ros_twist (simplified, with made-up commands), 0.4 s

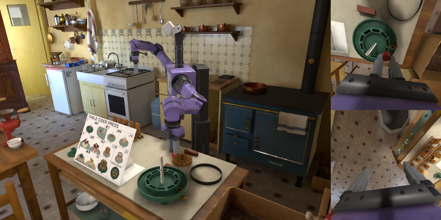R 370 -207 422, 0 0 -100, 0 100 0, 94. L 214 807 246, 0 -2 -100, -70 72 -2, 20. Base. Camera 330 1737 794, -9 -93 -35, -99 11 -4

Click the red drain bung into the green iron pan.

right_twist: {linear: {x: 0.000, y: 0.000, z: 0.000}, angular: {x: 0.00, y: 0.00, z: 0.00}}
right_gripper: {position: 0.094}
left_twist: {linear: {x: -0.021, y: 0.044, z: -0.187}, angular: {x: 0.00, y: 0.00, z: 0.00}}
left_gripper: {position: 0.000}
cmd_vel: {linear: {x: 0.000, y: 0.000}, angular: {z: 0.000}}
